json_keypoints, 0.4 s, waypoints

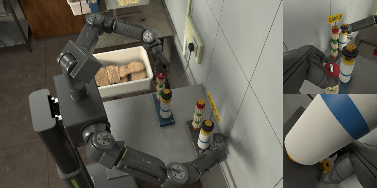R 631 -191 18, 19 12 -98, 48 85 19, 29, tips 12 11 104, 12 68 105, 5 37 62, -9 34 55, -18 33 50. L 461 155 243, -40 -48 -78, -77 64 0, 20, tips 13 -17 104, 12 -62 105, 6 -38 53, -9 -36 47, -19 -35 43. Base. Camera 91 -784 1476, 16 57 -81, 95 -32 -4
{"right": {"points": [608.9, -204.9, 135.4, 619.2, -211.8, 13.5, 643.0, -169.8, 23.1], "thumb": [12.4, 10.6, 104.3], "index": [12.5, 68.0, 105.5], "middle": [5.3, 36.8, 62.1], "ring": [-8.6, 33.6, 55.4], "little": [-18.1, 32.6, 49.9]}, "left": {"points": [508.6, 213.4, 336.5, 445.3, 168.1, 243.0, 476.3, 142.6, 243.0], "thumb": [13.3, -17.2, 104.2], "index": [12.4, -62.1, 105.1], "middle": [5.7, -37.8, 52.8], "ring": [-8.7, -35.8, 47.3], "little": [-18.8, -35.2, 42.9]}, "base": [0.0, 0.0, 0.000]}

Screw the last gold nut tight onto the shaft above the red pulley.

{"right": {"points": [609.0, -204.8, 134.9, 623.4, -204.6, 14.6, 639.1, -176.8, 21.0], "thumb": [12.5, 20.8, 104.3], "index": [12.5, 57.7, 105.5], "middle": [5.3, 36.8, 62.2], "ring": [-8.7, 33.5, 55.4], "little": [-17.3, 32.8, 49.0]}, "left": {"points": [509.0, 213.6, 336.8, 445.1, 168.7, 243.3, 477.0, 142.5, 243.3], "thumb": [13.3, -15.9, 104.3], "index": [12.4, -63.4, 105.2], "middle": [5.7, -37.8, 52.7], "ring": [-8.8, -35.9, 47.1], "little": [-18.5, -35.3, 42.8]}}
